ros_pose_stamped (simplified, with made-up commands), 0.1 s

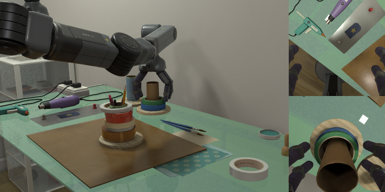R 755 -476 65, 0 0 -100, 17 99 0, 107, tips 22 -63 176, 22 63 176, -22 64 176, -22 -63 176. L 617 -32 297, 0 0 -100, 0 -100 0, 151, tips 22 88 176, 22 -88 176, -22 -88 176, -22 88 176. Camera -786 -732 457, 95 18 -24, 18 -98 -3
right_pose: {position: {x: 0.7549, y: -0.4757, z: 0.0655}, orientation: {x: 0.087, y: 0.996, z: 0.002, w: 0.000}}
right_gripper: {position: 0.1072}
right_thumb: {thumb_x: 0.0225, thumb_y: -0.0634, thumb_z: 0.1761}
right_index: {index_x: 0.0221, index_y: 0.0630, index_z: 0.1760}
right_middle: {middle_x: -0.0221, middle_y: 0.0635, middle_z: 0.1761}
right_ring: {ring_x: -0.0221, ring_y: -0.0631, ring_z: 0.1759}
left_pose: {position: {x: 0.6167, y: -0.0320, z: 0.2969}, orientation: {x: 1.000, y: 0.001, z: 0.000, w: 0.000}}
left_gripper: {position: 0.1513}
left_thumb: {thumb_x: 0.0221, thumb_y: 0.0876, thumb_z: 0.1759}
left_index: {index_x: 0.0221, index_y: -0.0876, index_z: 0.1759}
left_middle: {middle_x: -0.0221, middle_y: -0.0876, middle_z: 0.1759}
left_ring: {ring_x: -0.0221, ring_y: 0.0877, ring_z: 0.1759}

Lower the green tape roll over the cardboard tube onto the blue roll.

right_pose: {position: {x: 0.7546, y: -0.4755, z: 0.1036}, orientation: {x: 0.087, y: 0.996, z: 0.001, w: 0.000}}
right_gripper: {position: 0.1077}
right_thumb: {thumb_x: 0.0225, thumb_y: -0.0642, thumb_z: 0.1761}
right_index: {index_x: 0.0221, index_y: 0.0632, index_z: 0.1759}
right_middle: {middle_x: -0.0221, middle_y: 0.0640, middle_z: 0.1761}
right_ring: {ring_x: -0.0221, ring_y: -0.0643, ring_z: 0.1759}
left_pose: {position: {x: 0.6163, y: -0.0319, z: 0.2971}, orientation: {x: 1.000, y: 0.001, z: 0.001, w: 0.000}}
